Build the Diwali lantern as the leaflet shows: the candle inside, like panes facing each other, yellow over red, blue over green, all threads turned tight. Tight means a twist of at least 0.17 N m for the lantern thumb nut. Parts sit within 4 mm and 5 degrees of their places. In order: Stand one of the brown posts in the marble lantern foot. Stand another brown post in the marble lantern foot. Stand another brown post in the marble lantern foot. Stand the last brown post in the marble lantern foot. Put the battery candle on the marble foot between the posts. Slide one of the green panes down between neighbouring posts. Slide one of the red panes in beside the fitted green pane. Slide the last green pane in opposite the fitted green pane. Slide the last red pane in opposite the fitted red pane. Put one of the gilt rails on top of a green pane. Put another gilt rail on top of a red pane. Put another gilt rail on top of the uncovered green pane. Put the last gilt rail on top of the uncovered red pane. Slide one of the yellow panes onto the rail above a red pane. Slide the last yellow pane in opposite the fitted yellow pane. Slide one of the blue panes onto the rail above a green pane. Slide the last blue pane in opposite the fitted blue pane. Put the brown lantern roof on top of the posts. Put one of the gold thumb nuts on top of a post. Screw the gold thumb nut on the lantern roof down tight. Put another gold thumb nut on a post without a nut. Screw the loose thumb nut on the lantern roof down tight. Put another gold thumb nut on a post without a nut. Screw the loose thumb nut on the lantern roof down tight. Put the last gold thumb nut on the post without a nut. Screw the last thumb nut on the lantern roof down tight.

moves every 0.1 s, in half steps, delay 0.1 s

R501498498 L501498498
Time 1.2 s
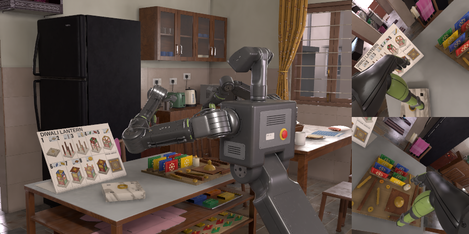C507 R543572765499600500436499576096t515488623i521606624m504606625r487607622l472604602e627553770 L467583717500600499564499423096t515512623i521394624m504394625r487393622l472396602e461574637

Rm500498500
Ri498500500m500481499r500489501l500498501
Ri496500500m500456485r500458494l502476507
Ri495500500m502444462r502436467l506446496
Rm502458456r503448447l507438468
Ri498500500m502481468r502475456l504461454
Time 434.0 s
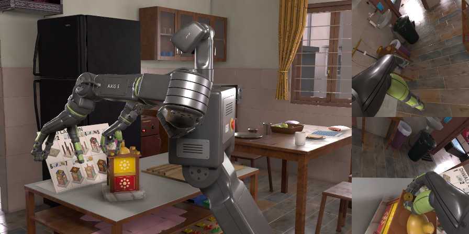C507 R432594672500600500401500486016t515532624i524562625m506563625r490541557l479541551e516528721 L422566519500600500595500469096t515512623i521394624m504394625r487393622l472396602e505518465

R502498501500588500500
R502498501500600500500
R500498500502610501500e404486455
R500498500501614498500
R502498501501616498500e401496438
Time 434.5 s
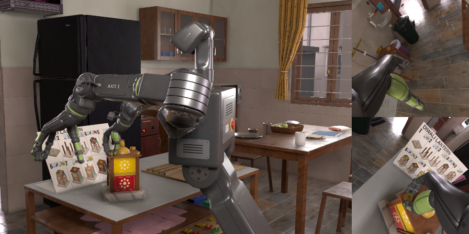C507 R431594672498600499427500569016t515532624i524562625m506563625r490542556l478542551e500528715 L422566519500600500595500469096t515512623i521394624m504394625r487393622l472396602e505518465

R502498501501618498500e411496436
R502500501501618498500e421476428
R504500501500618497500t501515495r500501500e437458427
R506498502500618497500e450454429
R503498502500614500500e463476446
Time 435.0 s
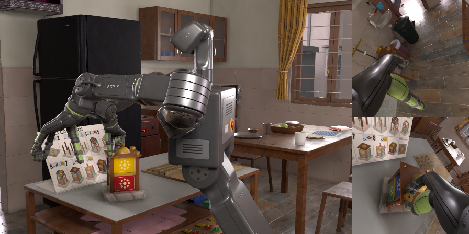C507 R431594672499600499528501596016t515531624i524562625m506563625r490543556l478542551e478523698 L422566519500600500595500469096t515512623i521394624m504394625r487393622l472396602e505518465

R502498501500576500500
R503498502500530500500
hold
R504498501
Rt502513497i499494498m500494498
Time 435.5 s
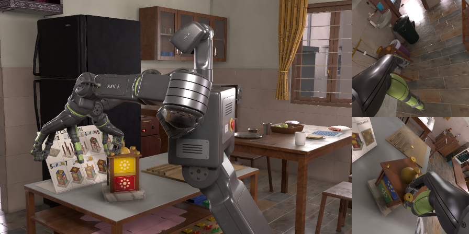C507 R431594672499600500568501574016t514531624i524562625m506563625r490543556l478542551e473520691 L422566519500600500595500469096t515512623i521394624m504394625r487393622l472396602e505518465

R503498500500490500500t501505499i499497499m500497499
R503498500500478500500t500499500i500501500m500501500
R503498502500452500500t499497500i500503500m500503500
R503498502500424500500t499496500i500505500m500505500
R503498502500404500500t499494500i500507500m500507500r500498503l500499503e531472525
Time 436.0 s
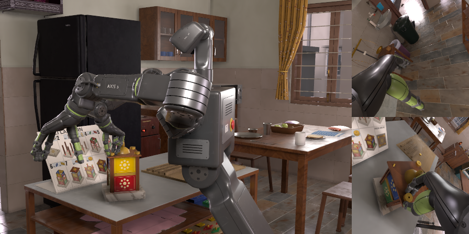C507 R431594672499600500545501589021t515528624i524564625m506565625r490543556l478542551e475519692 L422566519500600500595500469096t515512623i521394624m504394625r487393622l472396602e505518465

R503498502500390500500t500494500i500505500m500504500r500497504
R503498502500384500500t501497500r500498506l501498506e558478549
R503498502499382502500l500499504
R503498500499382502500l500500503e588518576
R502498501500382500500r500500502l500500502
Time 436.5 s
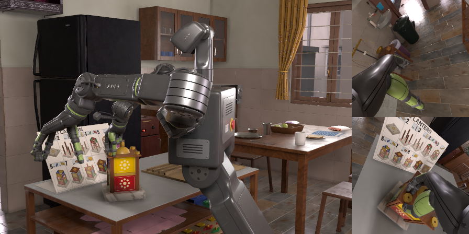C507 R431594672499600499445500583032t515523624i524570625m506570625r490540562l478540556e488514703 L422566519500600500595500469096t515512623i521394624m504394625r487393622l472396602e505518465

R502498504500390500500r500500502
R503498502499398502500r500500502e587514543
R502498501499408502500r500500502l501500501
R499498502497426500500r500500502
R498498503497440500500
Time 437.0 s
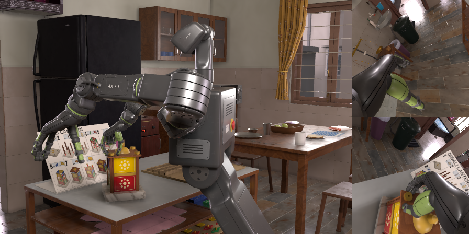C507 R432594672500600501400500502031t515523624i524570625m506570625r490540565l478540558e511519717 L422566519500600500595500469096t515512623i521394624m504394625r487393622l472396602e505519465

R498498503497444500500l500499501
R500498503499444502500e513512507
R500498503499442502500e511538513
R500498503500442500500e501556513
R500500503500442500500
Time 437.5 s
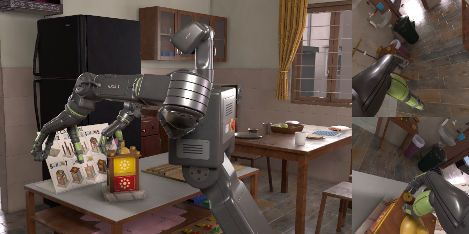C507 R431594672500600499413499451031t515523624i524570625m506570625r490540566l478539560e515523720 L422566519500600500595500469096t515512623i521394624m504394625r487393622l472396602e505519465

R502500501499438502500
R501498498499428502500
R501498498500420500500
R500498500502408501500e436518479
R500500500502394501500
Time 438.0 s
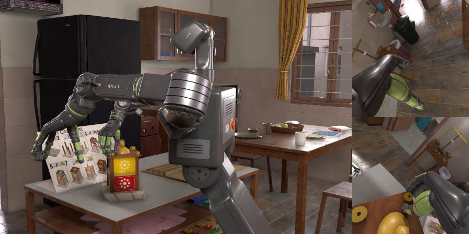C507 R431594672500600500461500408031t515523624i524570625m506570625r490540566l478539560e509533720 L422566519500600500595500469096t515512623i521394624m504394625r487393622l472396602e505518465

R501498498500384500500e405512454
R501498498500382500500
R500498500500382500500e408500436
R503500500503380500500
R503498500503404500500
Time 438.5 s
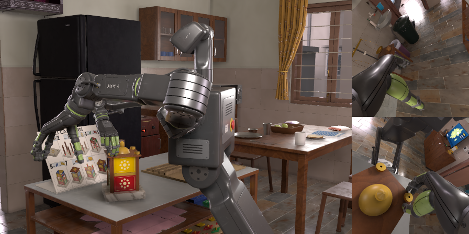C507 R431594672499600498563499422031t515523624i524570625m506570625r490540566l478539560e486536707 L422566519500600500595500469096t515512623i521394624m504394625r487393622l472396602e505519465

R502498501503450500500
hold
hold
hold
R503500502500506500500t500505500i500495500m500495500
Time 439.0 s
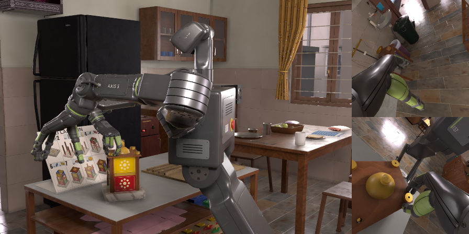C507 R431594672499600499585500447031t515523624i524570625m506570625r490540566l478539560e478536700 L422566519500600500595500469096t515512623i521394624m504394625r487393622l472396602e505518465

R502500501500514500500
R503498502500522500500t500505500i500495500m500495500
R503498502500534500500t500505500i500495500m500495500e520494517
R503500502500558500500t500504500i500495500m500495500
R503498502502582501500t500500499i500499500m500499500
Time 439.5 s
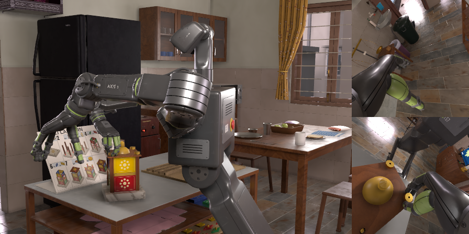C507 R431594672500600500571500430019t515529625i524563626m506564626r490540566l478539560e481536703 L422566519500600500595500469096t515512623i521394624m504394625r487393622l472396602e505518465

R503500502502600501500t501506498i499498499m500498498r500500499l501500499e572500554
R503500502499612502500t502513496i498495498m500496497r500500497l501500497
R502498504499616502500t503516496i498494498m500493497e597488553
R503498502499614502500r500500497
R502498501499602502500i499494498m500491497r500500497l501501497e579480530
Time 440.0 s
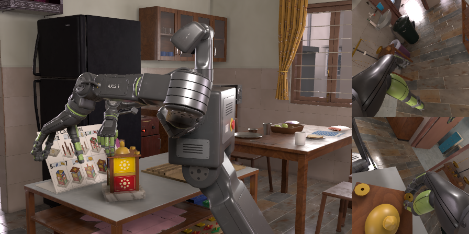C507 R431594672500600501481501402017t515531624i523562625m506564625r490540563l479539557e500535716 L422566519500600500595500469096t515512623i521394624m504394625r487393622l472396602e505518465

R502498501499588502500t502513496e557470517
R502498501499580502500r500500497
R502498501500572503500r500501497l500500498e530460502
R503498500499564502500t501508498i500496499m499494498l500500498
R503498500500560500500r500501497l500500498e508480499
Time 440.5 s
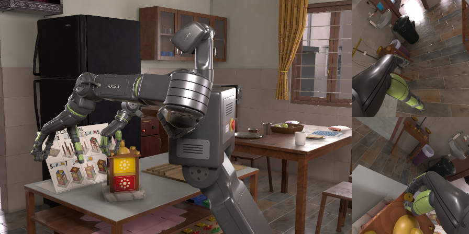C507 R431594672499600500418499443016t515531624i523562625m507564625r490540559l479540554e515527720 L422566519500600500595500469096t515512623i521394624m504394625r487393622l472396602e505518465

R503498500500560500500l500501498e503510502
R502500501500566500500i499496499r500501498e496532505
R500498503500572500500
R500498503500576500500t502510497m500493497r500501499l500501499
R502500501500588500500t501509498m500494498r499501499
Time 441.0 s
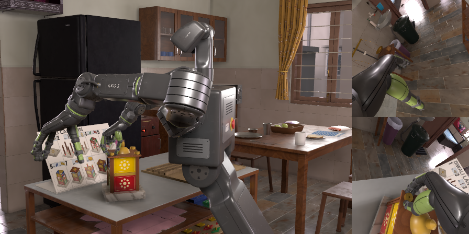C507 R431594672500600500400500500017t515531624i524562625m506564625r490542557l479541551e515528721 L422566519500600500595500469096t515512623i521394624m504394625r487393622l472396602e505518465

R502500501500600500500m500493498e425492470
R502500501500610500500r500501500
R503498502500614500500t501511496i499495498m499493497r500501500e399490445
R503500502501616498500t501513496i499494498m499492497
R502500501501616498500t501514496e411502436
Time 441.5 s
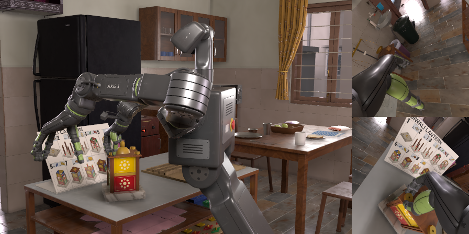C507 R431594672499600499444500583017t516531624i524562625m506563625r490543556l478542551e495527712 L422566519500600500595500469096t515512623i521394624m504394625r487393622l472396602e505518465

R504500501501616498500e424478430
R504500501501616498500e437456427
R505498504500618500500e450458432
R505498504500614500500t503513496i499495499m500493497e463478446
R503498502500578500500t503514496m500492497
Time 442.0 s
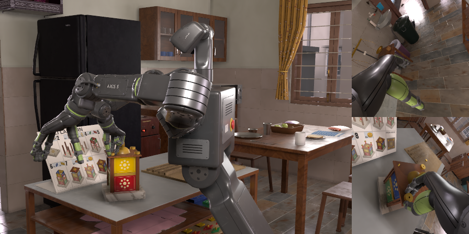C507 R431594671499600499548501588016t514531624i524561625m506563625r490543556l478542551e476521694 L422566519500600500595500469096t515512623i521394624m504394625r487393622l472396602e505518465

R503498502500530500500
Rt502512496m500493497
Rt502510497i499497498m500494497
Rt501509498i499497499m500495498
R502500501500492500500t500504499i500499499m500498499
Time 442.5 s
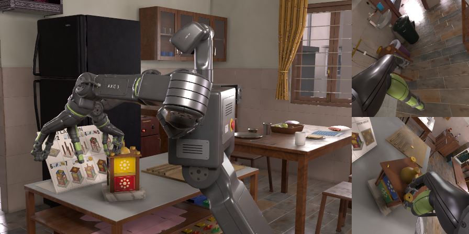C507 R431594671499600500567501574017t515530624i524561625m506563625r490543556l478542551e474520691 L422566519500600500595500469096t515512623i521394624m504394625r487393622l472396602e505519465

R502500501500478500500t500499500i500500501m500501500
R504498501500452500500t500498500i500503500m500503500
R506498502500424500500t499496500i500504500m500505500e519476514
R503500502500402500500t499494500i500508500m500506500r500499504l500499503
R503500502500390500500t498494500i500506500e543474536
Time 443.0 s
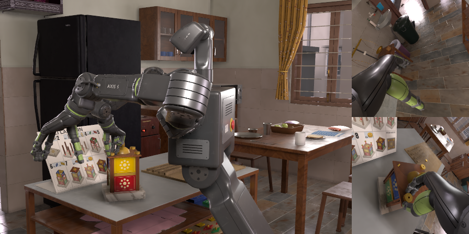C507 R431594672499600500529501596024t516527624i524565625m506567625r490543556l478542551e476518692 L422566519500600500595500469096t515512623i521394624m504394625r487393622l472396602e505519465

R503498502500384500500t499496500r500498507l501498506
R503498502500382500500t500499500l500499503
R502498501499382502500t500501500r500501503e588516576
R502498501499382502500r500500502l500500502
R502498501499388502500r500500502
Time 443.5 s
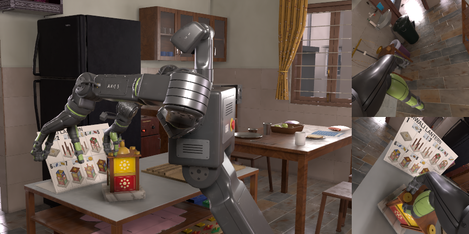C507 R431594672499600499428500569032t515523624i524570625m506570625r490542563l478540556e493515707 L422566519500600500595500469096t515512623i521394624m504394625r487393622l472396602e505518465

R502498501500396500500e586518545
R502498501499410502500l501500502
R500500503497428500500r500499501e545500516
R499500504497438500500
R499500504500442500500
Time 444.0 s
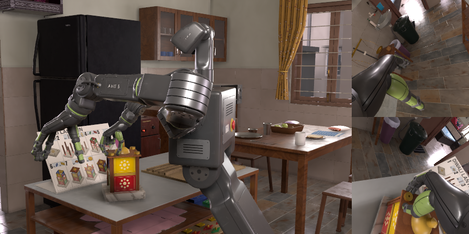C507 R432594672500600500400500491031t515524624i524570625m506570625r490541566l479540559e512519718 L422566519500600500595500469096t515512623i521394624m504394625r487393622l472396602e505519465

R499500504500444500500e513516509
R498498503500444500500e511540515
R499498502499442502500e502558514
R500500503499442502500
R502500501499438502500
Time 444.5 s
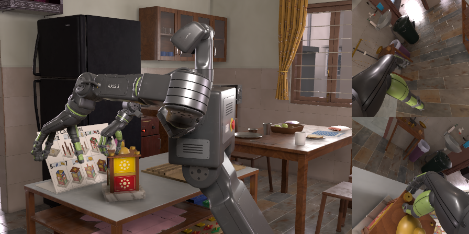C507 R431594672499600500419499442031t515524624i524570625m506570625r490540566l479540559e515526720 L422566519500600500595500469096t515512623i521394624m504394625r487393622l472396602e505518465

R502498501500428500500
R500498500500420500500
R500500500500408500500e436520479
R501500498500394500500
R501498498500386500500e405510454
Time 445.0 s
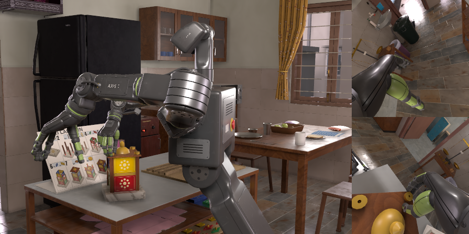C507 R431594672500600500480500402031t515524624i524570625m506570625r490540566l479540559e505534718 L422566519500600500595500469096t515512623i521394624m504394625r487393622l472396602e505518465

R501500498500382500500
R501500498502380501500
R503500500502380501500e415500433
R502498501503404500500
R500498503503450500500
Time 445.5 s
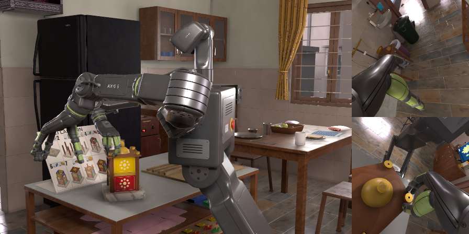C507 R431594671499600499578500437031t515524624i524570625m506570625r490540566l479540559e482536704 L422566519500600500595500469096t515512623i521394624m504394625r487393622l472396602e505518465

hold
hold
hold
hold
hold
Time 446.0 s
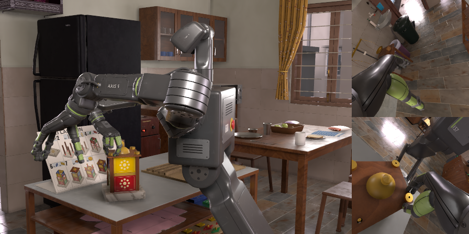C507 R431594672499600499585500447031t515524624i524570625m506570625r490540566l479540559e478536700 L422566519500600500595500469096t515512623i521394624m504394625r487393622l472396602e505518465

hold
R503498500
hold
hold
hold
R502498501500506500500t500510500i500490500m500490500
